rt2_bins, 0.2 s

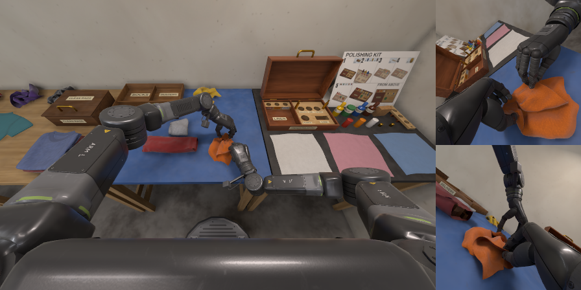R 455 -64 32, 67 20 -71, 68 21 70, 0, tips 14 39 125, 19 51 126, 4 48 126, -13 47 122, -28 49 109. L 532 -38 45, -3 0 -100, 0 100 0, 32, tips 15 -23 124, 21 -70 126, 4 -70 125, -13 -70 122, -27 -72 109. Base. Head 0 54. Camera 68 -1 624, 58 0 -82, 0 -100 0

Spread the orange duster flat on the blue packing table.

0 128 127 129 128 128 128 253 128 128 128 128 128 128 128 128 128 128 128 128 128 128 128 128 129 132 128 126 131 170 128 128 128 128 128 128 128 128 128 128 128 128 128 128 128 128 128 128 128 128
